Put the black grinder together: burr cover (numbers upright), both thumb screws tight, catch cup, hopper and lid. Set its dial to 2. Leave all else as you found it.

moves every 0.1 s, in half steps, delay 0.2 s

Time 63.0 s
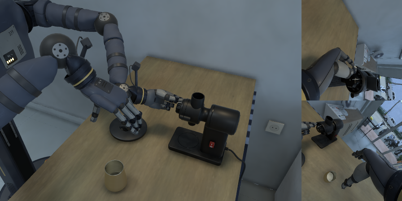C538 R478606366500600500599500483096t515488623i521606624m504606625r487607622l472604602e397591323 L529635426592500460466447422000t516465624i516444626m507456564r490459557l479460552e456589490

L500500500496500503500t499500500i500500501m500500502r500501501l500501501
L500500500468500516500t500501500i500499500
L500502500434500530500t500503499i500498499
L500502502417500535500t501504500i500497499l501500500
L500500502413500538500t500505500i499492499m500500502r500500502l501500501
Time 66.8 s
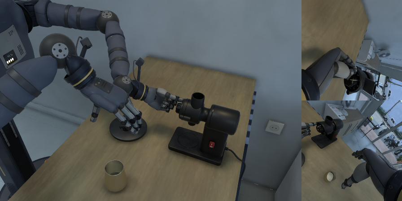C538 R478606366500600500599500483096t515488623i521606624m504606625r487607622l472604602e397591323 L529636426591500459469434432000t516466624i516445625m506457569r490460561l479460555e457589496

hold
Lt499490497m500500497l500499498
Lt499492498i502509497
L500500500502500500500t500497499i501503499m500500501l500501500
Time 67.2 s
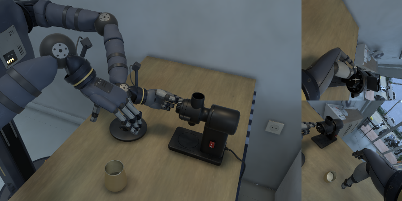C538 R478606366500600500599500483096t515488623i521606624m504606625r487607622l472604602e397591323 L529636426592500460466447422000t516466624i516445626m507456566r490459558l479459553e456589490

L500500500498500500500t500501500i500499500r500500501l500501501
L500500500466500514500t500502500i499498500l500500501
L500500502432500530500t500503500i499497500e509498559
L501498504417500537500t500504500i499497500
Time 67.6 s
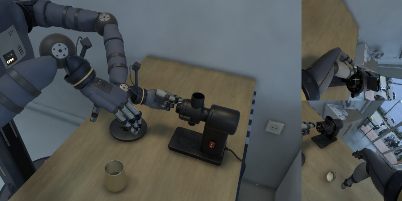C538 R477606366500600500599500483096t515488623i521606624m504606625r487607622l472604602e397591323 L529636426592500460467444424002t517467624i516443626m507456566r490459558l478460553e456590490

L500498502415500537500
L500500500413500538500t499500500i500496500m500500502r500500502l501501502
L500502500413502538500m500501504r500502503l501502503
L500500500413502538500m500502504r500502503
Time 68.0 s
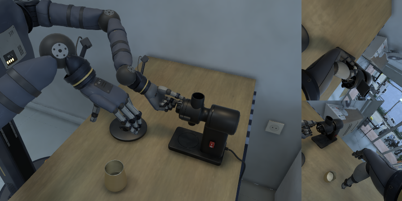C538 R477606366500600500599500483096t515488623i521606624m504606625r487607622l472604602e397591323 L529636426592500460488405472008t516471624i515440626m507456566r490459558l478459553e457591504

L500500502413500538500m500501504r500502503l500501503
L498500502413500538500r500500502
L498500500421502534500r500500502
L500500502451502521500m500499502l500500502
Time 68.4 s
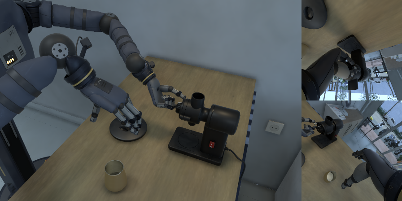C538 R478606366500600500599500483096t515488623i521606624m504606625r487607622l472604602e397591323 L529636426592501461516408536007t515470624i516437626m507458571r491461563l479461557e454599519

L502500502481500505500r500500502
hold
Lr499499501
Lr499499501
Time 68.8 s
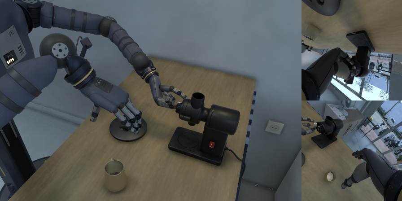C538 R478606366500600500599500483096t515488623i521606624m504606625r487607622l472604602e397591323 L529636426592500460527426562007t515469624i516437626m507457573r491461565l479461559e451606526

hold
Lt499495500i500506500
L498498498498500502500
Lt500495500i501507500
L498498498502502500500t500500499i501507500
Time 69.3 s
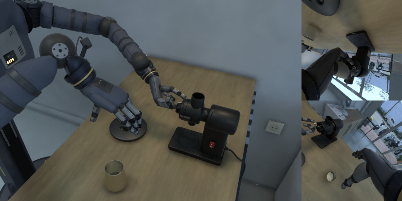C538 R478606366500600500599500483096t515488623i521606624m504606625r487607622l472604602e397591323 L529636426592500460527426562004t515467625i516440626m507457574r490460566l478461559e451606526

L500500498521502490500i501507499
L500500498555500476500t500494498i501505498
L500500498577500466500t500489498i501507497m500500498r500499498l501499498
L500498500585500463500t501484496i502510496m500500497r500500497
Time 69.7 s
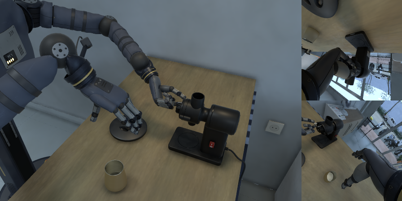C538 R478606366500600500599500483096t515488623i521606624m504606625r487607622l472604602e397591323 L529636426591500460524418553002t515468624i516445626m507457574r490460566l478461559e452604525

L498500498585500463500t500485496m500500497l501500497
L500502498585498463500t499487496i502511496m500500497r500500497l501500497
L500502498587498462500m500500497r500500497e508462421
L498502498587500462500m500500497r500500497l500500498
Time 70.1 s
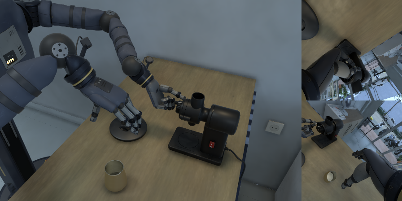C538 R477606366500600500599500483096t515488623i521606624m504606625r487607622l472604602e397591323 L529636426591500459497400494000t517465625i517445626m507457571r490460563l479461557e456595514

L498502498587500462500m500500497r500499497l500500498
L498502498585498463500
L498502498566498472500t498488496m500500497r500499497l500499498
L498502498532498486500
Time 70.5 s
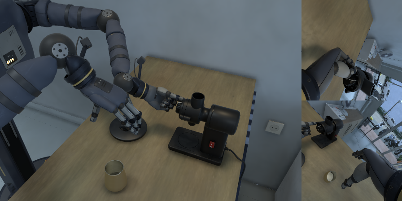C538 R478606366500600500599500483096t515488623i521606624m504606625r487607622l472604602e397591323 L529636427591500459471428436000t517465625i517445626m507457567r490460559l479460554e457589498

L498504498509500496500
Li501513495m500499498r500499499l500499499
hold
Lt499494499i501506498m500500499
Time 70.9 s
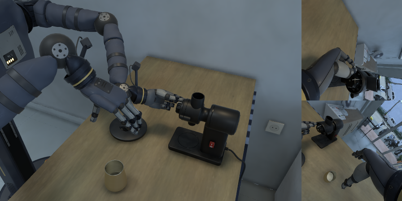C538 R478606366500600500599500483096t515488623i521606624m504606625r487607622l472604602e397591323 L529635427592499460465447422000t517465624i517444626m507457564r490459557l478460552e456589490

L498504498502500502500t501500500i501500500m500501501r500501500l500501501
L500504498483500509500t500501500i501498500
L500504500447500524500t500503500i500497500
L500502502423500534500t499504500i500497500
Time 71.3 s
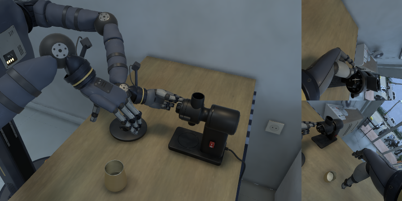C538 R477606366500600500599500483096t515488623i521606624m504606625r487607622l472604602e397591323 L529635426592500460466447422001t518466625i517443626m507457564r490459557l478459552e456589490

L500500502415500537500t499505500i499494500m500500502r500500502l501500502
L500500502413500538500t498503499m500502504r500502503l501501504e500514579
L500500502413500538500t498500499i498498499m500500506r500501505
L500498500413502538500t499498500l500500503
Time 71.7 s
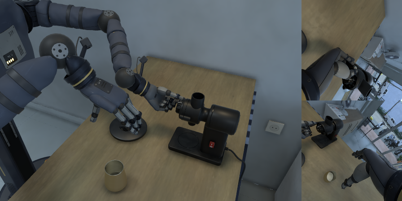C538 R478606366500600500599500483096t515488623i521606624m504606625r487607622l472604602e397591323 L529636426592500460485408465008t517471625i517438626m507457565r490459558l478460553e457591502

L500500500413502538500t499498500m500500503l500500503
L500500502413502538500m499500502r500500502l500500502
L500500502413502538500m499500502r500500502l500500502
L500500502434500528500m500500502r500500502
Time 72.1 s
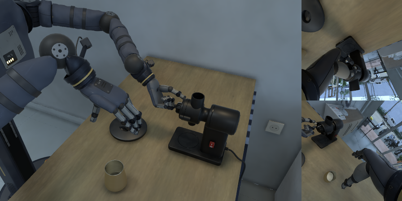C538 R478606366500600500599500483096t515488623i521606624m504606625r487607622l472604602e397591323 L529636426592500460512405528007t515469624i515437625m507458571r490460562l478461558e455597518

L500500502468500514500m500500502r500500502l501500501
Lm500499502
Lr500499501
hold
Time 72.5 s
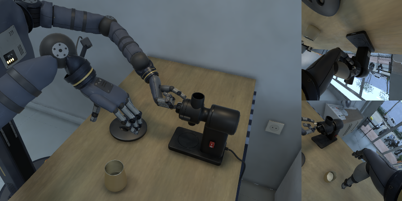C538 R478606366500600500599500483096t515488623i521606624m504606625r487607622l472604602e397591323 L529636426592501460527426561007t515469624i515437625m506458573r490461565l479461559e452605526

L500500500498500500500t500496500i501504500
L500498500496500501500
Lt500496500i500505500
L498500498502500500500t500501500i500504500
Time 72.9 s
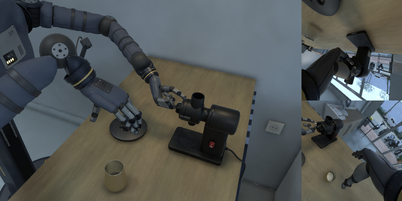C538 R478606366500600500599500483096t515488623i521606624m504606625r487607622l472604602e397591323 L529636426592500460527426562005t515468624i516439625m506457574r490460566l479461560e452605526

L498502498523500490500t500502500i500505500
L500502498555500476500i501505500
L500500498577500466500i501505500
L500498498585500463500t500496499i500502499
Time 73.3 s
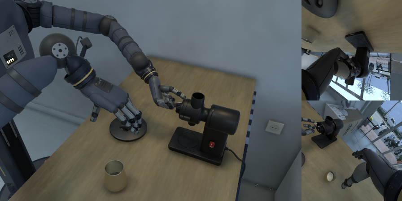C538 R478606366500600500599500483096t515488623i521606624m504606625r487607622l472604602e397591323 L529636426592500460523418553003t515469625i516444626m506457574r490460566l479461560e452604525

L500498500585500463500t500491498i501505498m500500499r500500499l500500499
L502498502585500463500t500487496i501509496m500500497r500500497l500500497
L500498500587498462500t500487497i502511496
L500498500587498462500m500500497r500500497l501500497
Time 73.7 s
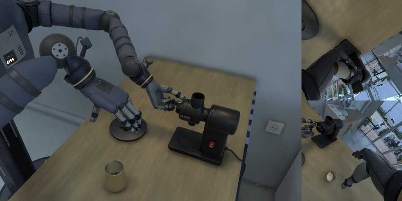C538 R478606366500600500599500483096t515488623i521606624m504606625r487607622l472604602e397591323 L529636426591500459497400494002t516468624i516446626m506457574r490460565l479461559e456595514

L500500500585498463500t500488497i502511496m500500497r500500497l501499498
L498500500585498463500m500500497l501499498
L500498498566498470500m500500497r500500497l500500498
L500500498534500486500
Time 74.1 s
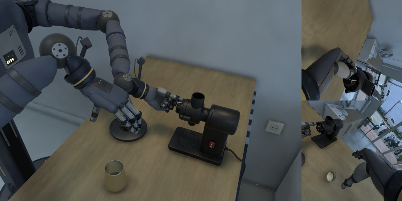C538 R477606366500600500599500483096t515488623i521606624m504606625r487607622l472604602e397591323 L529636427591500460472428437001t516467625i516446626m506457569r490460561l479460555e457590498

L498500498m500500497r500499497l500500498
hold
Lm500500497l500499498
Lt500495499i501506498m500500499l500500499
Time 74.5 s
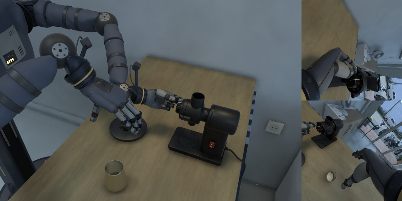C538 R478606366500600500599500483096t515488623i521606624m504606625r487607622l472604602e397591323 L529636427591500460466447422000t516466624i516445626m506456566r491459558l479460553e456589490

L500500498502500500500t500501500i500501500m500500502r500501501l500500501
L500500500483500507500t500502500i500499500m500500502
L500500500449500523500t500503500i500498500
L500500502423500534500t500504500i500497499e508498568
L500500502415500537500i499493499m500500502r500500502l500500502
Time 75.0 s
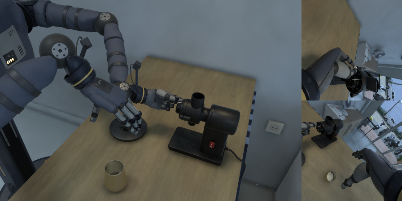C538 R477606366500600500599500483096t515488623i521606624m504606625r487607622l472604602e397591323 L529636426592500460468438428003t516468625i516443626m506456566r491460558l479460553e456589491

L500500502415500537500t499500500m500501503r500500503l500500503
L500500502415500537500i499496500m500502504r500501503l500500503
L500502500413500538500m500501504l500500503
L500502500413502538500i500501500m500500502r499500502
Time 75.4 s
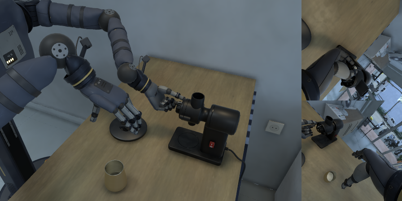C538 R477606366500600500599500483096t515488623i521606624m504606625r487607622l472604602e397591323 L529636426592500460492402480008t515470625i516437625m506457569r491460561l478460555e457591506

L500500502413502538500i500501500m500499502r500500502
L498500502415502537500r500500502l500500501
L498500500434500528500m500499502r500500502
L500500500468500512500
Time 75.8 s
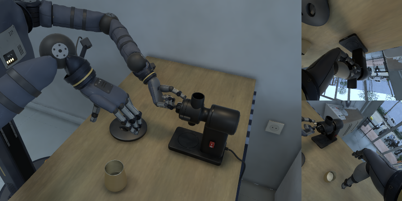C538 R478606366500600500599500483096t515488623i521606624m504606625r487607622l472604602e397591323 L529636426592501460519412543007t515470625i515437625m507457572r490461563l478460558e454600521

Lr500499502l501501501
L500502500500502500500
hold
L500500502500500500500
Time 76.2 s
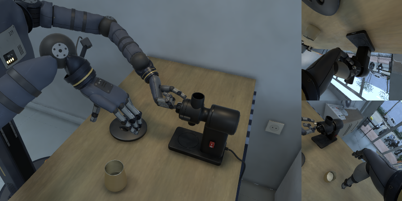C538 R478606366500600500599500483096t515488623i521606624m504606625r487607622l472604602e397591323 L529636426592500460527426561008t515470625i516437625m507457574r490460566l479460559e451605526

L500500500498500500500t500494500i500504500
hold
L498498498498500500500t500494500i500505500
L498500498500500500500t500500499i501505500
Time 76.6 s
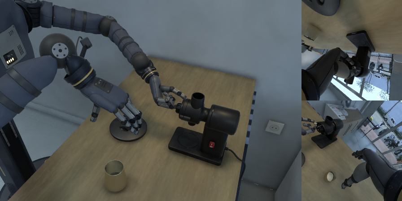C538 R478606366500600500599500483096t515488623i521606624m504606625r487607622l472604602e397591323 L529636426592500460527426562004t515467625i515439625m507457574r491460566l479461559e451605526

L500502498521500492500t500500499i501505500
L500502498555500476500i501505500
L500500498577500466500
L500498498585500463500t500493498i500504498r500500499
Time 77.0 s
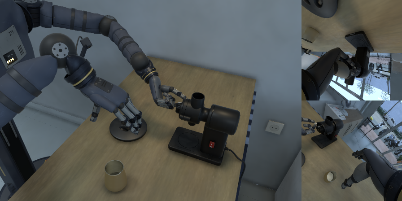C538 R478606366500600500599500483096t515488623i521606624m504606625r487607622l472604602e397591323 L529636426592500460524419553002t515468625i516444626m507457574r491460566l479461559e452604525

L498498498587500462500t500488497i501507497m500500497r500500497l500500498
L498498498587500462500t499485496i501509496
L498500498587500462500m500500497r500500497l501500497
L498500498585498463500i502510496m500500497r500500497
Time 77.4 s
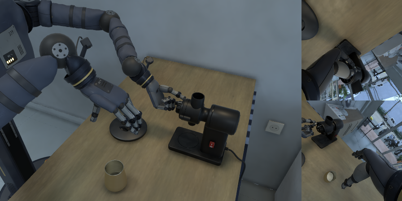C538 R478606366500600500599500483096t515488623i521606624m504606625r487607622l472604602e397591323 L529636426591500459497400494001t517467625i516446625m507457572r491460564l479461558e456595514

L497502496585498463500t498488496m500500497l501500498
L498502498587500462500m500500497r499500497l500500498
L498502498568500472500m500500497l500500498
L497502496532498486500m500500497r500500497l500500498
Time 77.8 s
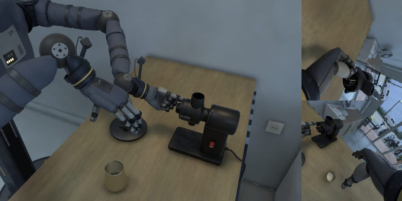C538 R477606366500600500599500483096t515488623i521606624m504606625r487607622l472604602e397591323 L530636427591500460472428437000t517466625i517445625m507456568r491460561l480461555e457590498

hold
Lm500500497r500499498l500499498
hold
L498504498502500502500t499495498i501506498m500500499
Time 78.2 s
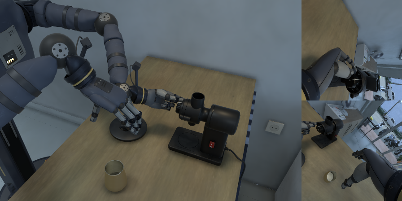C538 R478606366500600500599500483096t515488623i521606624m504606625r487607622l472604602e397591323 L530635427592499460466447422000t516465624i517445625m507456565r491460558l479460553e456589490

Lt501500500i500501500m500500502r500501501l500501501
L498504498483502509500t500501500i500498500m500500502e502492514
L498504500447502524500t500502500i500497500
L500502502423500534500t499503500i500497500
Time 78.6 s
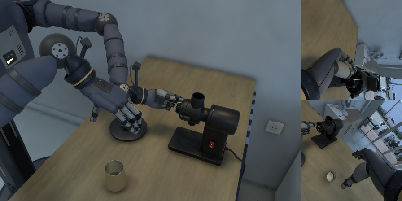C538 R477606366500600500599500483096t515488623i521606624m504606625r487607622l472604602e397591323 L529636426592500460466447422001t518466624i517444626m507456565r490460558l479460553e456589490

L500500502415500537500t499503500i499497500
L500498502415500537500t499503500
L500500502413500538500t499501500i499497500m500500501r500500501l501500501
L500500500413500538500t499499500m500501503r500500503l501501502
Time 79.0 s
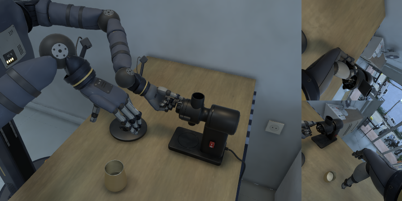C538 R477606366500600500599500483096t515488623i521606624m504606625r487607622l472604602e397591323 L529636426592500460485408465007t517470624i516440626m507456565r490461558l478461553e457590502

L500500500413502538500m500502504l501501503
L500500500413502538500m500502504r500500502l500500504
L500500502413502538500m500500502r500499504
L500500502434500528500m500500502l500499503
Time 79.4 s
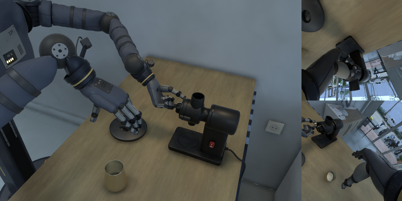C538 R477606366500600500599500483096t515488623i521606624m504606625r487607622l472604602e397591323 L529636426592500460513405528007t516470625i516437626m507458569r491461561l479462556e455598518

L500500502468500514500m500500502r500499503l500500502
L500500500
Lm499499502
Lr499500501
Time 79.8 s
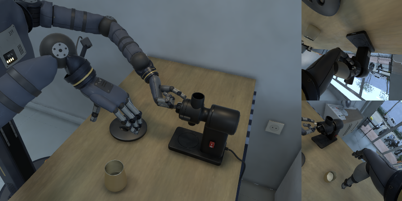C538 R478606366500600500599500483096t515488623i521606624m504606625r487607622l472604602e397591323 L529636426592501460527426561007t516469625i516437626m507458572r491460565l479461559e451605525

L500500500498500500500t499495500i500507500m500498502
Lr500500501
Lt500495500i501507500m500499501
Lt500500499i501507499
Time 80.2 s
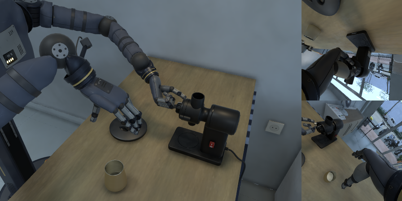C538 R478606366500600500599500483096t515488623i521606624m504606625r487607622l472604602e397591323 L529636426592500460527426562004t515467625i515440626m506457574r490460566l479461559e451605526

L500500498521500490500t501495498i501506498r500500499
L500500498555500476500t501490497i502509497m500500497r500500497l500499498
L500498498577500466500t501487496i501509496l501500497
L498498498585500463500t500486496i501509496m500500497r500500497l501499497
